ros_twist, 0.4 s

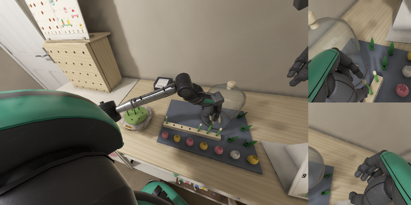R 565 -55 317, 0 0 -100, 100 0 0, 30, tips 15 24 125, 21 69 126, 4 70 125, -12 70 122, -28 72 109. L 455 72 127, -11 -32 -94, -94 34 -1, 8, tips 15 -30 124, 15 -63 125, 7 -43 74, -10 -40 66, -21 -39 60. Base. Head 42 38. Camera 126 58 502, 49 53 -69, 66 -74 -10

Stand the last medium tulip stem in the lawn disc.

right_twist: {linear: {x: 0.000, y: 0.000, z: 0.000}, angular: {x: 0.00, y: 0.00, z: 0.00}}
right_gripper: {position: 0.030}
right_thumb: {thumb_x: 0.000, thumb_y: 0.000, thumb_z: 0.000}
right_index: {index_x: 0.000, index_y: 0.000, index_z: 0.000}
right_middle: {middle_x: 0.000, middle_y: 0.000, middle_z: 0.000}
right_ring: {ring_x: 0.000, ring_y: 0.000, ring_z: 0.000}
right_little: {little_x: 0.000, little_y: 0.000, little_z: 0.000}
left_twist: {linear: {x: -0.003, y: -0.004, z: -0.014}, angular: {x: 0.00, y: 0.00, z: 0.00}}
left_gripper: {position: 0.005}
left_thumb: {thumb_x: 0.000, thumb_y: -0.009, thumb_z: 0.000}
left_index: {index_x: 0.001, index_y: 0.003, index_z: 0.003}
left_middle: {middle_x: 0.000, middle_y: 0.000, middle_z: 0.000}
left_ring: {ring_x: 0.000, ring_y: 0.000, ring_z: 0.000}
left_little: {little_x: 0.000, little_y: 0.000, little_z: 0.000}
cmd_vel: {linear: {x: 0.000, y: 0.000}, angular: {z: 0.000}}
head: {pan: 0.00, tilt: 0.00}
